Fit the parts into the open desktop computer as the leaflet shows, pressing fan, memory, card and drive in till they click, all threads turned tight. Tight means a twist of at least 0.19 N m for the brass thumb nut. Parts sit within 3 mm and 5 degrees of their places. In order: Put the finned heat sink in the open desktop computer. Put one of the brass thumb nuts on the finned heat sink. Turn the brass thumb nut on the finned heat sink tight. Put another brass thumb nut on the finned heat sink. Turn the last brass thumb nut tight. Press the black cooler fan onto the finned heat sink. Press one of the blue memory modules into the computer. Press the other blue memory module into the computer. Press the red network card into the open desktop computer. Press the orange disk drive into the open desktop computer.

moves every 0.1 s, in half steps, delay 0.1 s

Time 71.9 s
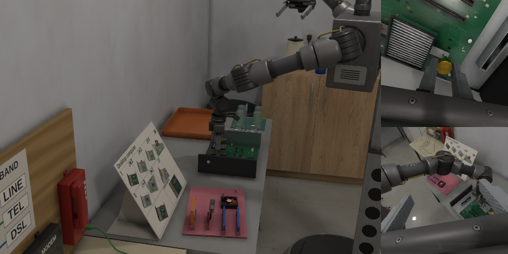C521 R606556740441550437427501569110e653523845 L535705732500600500499500400023e555609682

L500510500
L500512500
L502512500
L502510500
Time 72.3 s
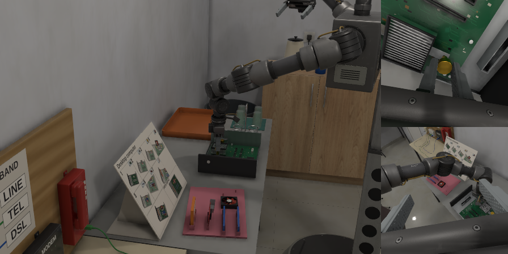C521 R606556740441550437427501569110e653523845 L534707732500600500499500400023e556610683

L500506500
L500502500
hold
hold
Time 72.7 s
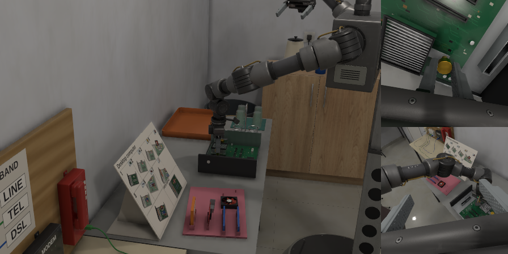C521 R606556740441550437427501569110e653523845 L534709732500600500499500400023e557611684

hold
hold
L502498500
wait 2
L502498500500548500500
L502498500500596500500
L502498500500624500500
L502498500500626500500
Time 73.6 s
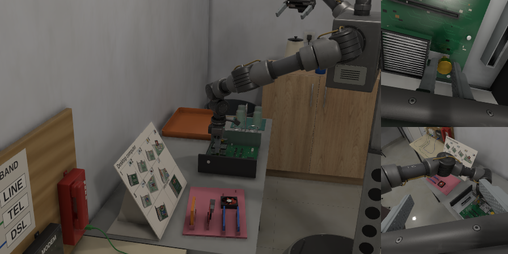C521 R606556740441550437427501569110e653523845 L534709732500600500469500405023e556609684

L502498500500626500500
L502498500500626500500e493468515
L502498500500626500500
L504498500500626500500
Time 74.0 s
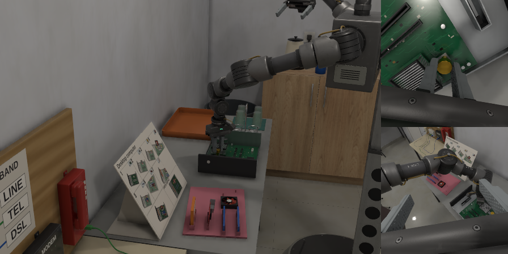C521 R606556740441550437427501569110e653523845 L535709732500600500408500462023e555604686

L504498500500626500500
L502498500500626500500
L502498500500626500500e499482512
L502498500500628500500e499490506
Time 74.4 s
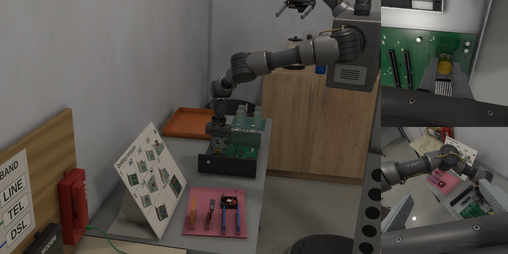C521 R605556740441550437427501569110e653523845 L535709732500600500411500546023e554599689

L502498500500626500500e500496502
L502498500500628500500e500496500
L502498500500626500500e500498500
L502498500500626500500e500500498
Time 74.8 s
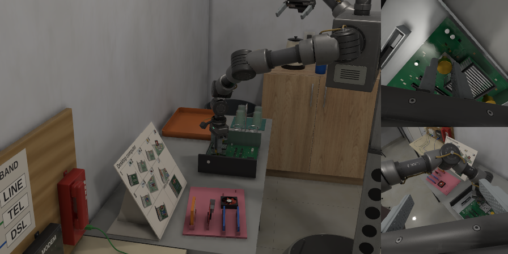C521 R605556740441550437427501569110e653523845 L535709732500600500479500598023e554598690

L502498500500626500500e500500496
L502498500500626500500e500500496
L502498500500626500500e500500496
L502498500500626500500e500500498
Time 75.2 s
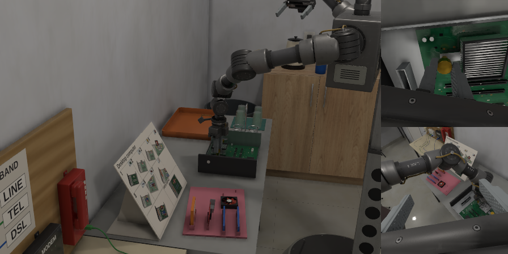C521 R605556740441550437427501569110e653523845 L535709732500600500561500579023e554598690

L502498500500628500500e500498498
L502498500500626500500e498500496
L502498500500626500500e498500496
L502498500500626500500e500498498
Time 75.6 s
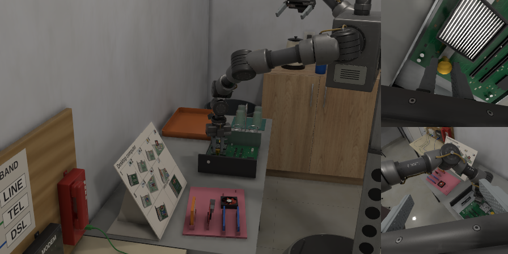C521 R606556740441550437427501569110e653523845 L535709732500600500600500504023e554598690

L502498500500626500500e500494502
L502498500500618500500
L502498500500580500500
hold
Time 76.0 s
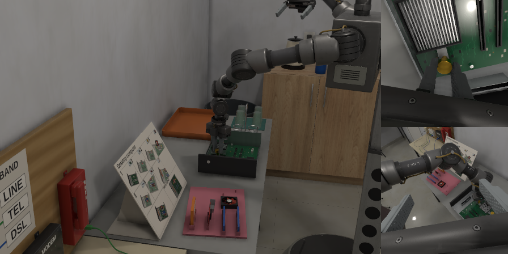C521 R606556740441550437427501569110e653524845 L534709732500600500569500428023e554597691

hold
hold
L502498500500500500510
L502498500500500500505
hold
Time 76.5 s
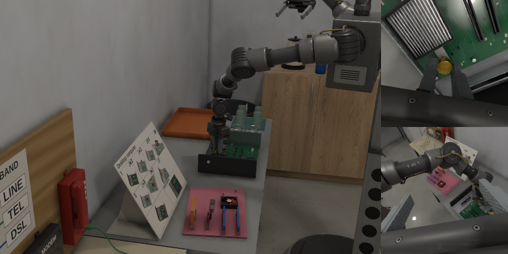C521 R605556740441550437427501569110e653523845 L534709732500600500557500418023e554596692

L502498500
L500498500500472500500
L500500500500428500500
L498500500500392500500
